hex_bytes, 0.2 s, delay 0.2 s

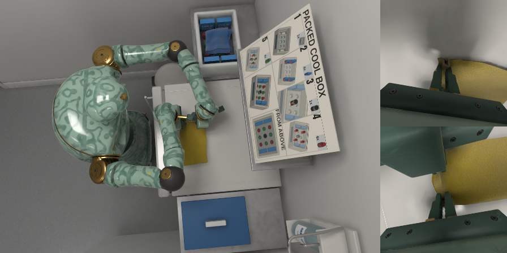R -32 1257 287, 35 93 3, 10 0 -100, 7. L 36 1258 292, -17 99 -1, 9 0 -100, 9. Base. Camera 1277, 0 98 21, 100 0 0

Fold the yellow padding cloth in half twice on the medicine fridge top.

80E7F47DA80880E801F03800800800800800800F5B800800800
